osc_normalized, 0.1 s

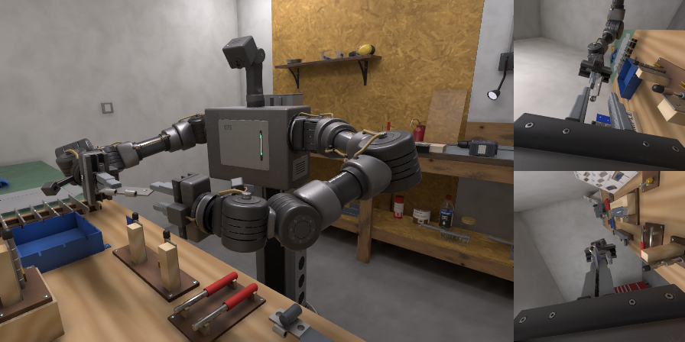R 633 41 228, 12 99 -8, 1 -8 -100, 2. L 608 153 220, -1 -100 3, -6 -3 -100, 32. Base. Camera 946 622 406, -79 -55 -25, -56 82 -3

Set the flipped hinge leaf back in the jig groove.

[-0.004, 0.001, 0.001, 0.010, 0.007, 0.009, 1.00, 0.004, 0.000, 0.001, -0.003, -0.019, -0.009, 0.42, 0.000, 0.000, 0.000]
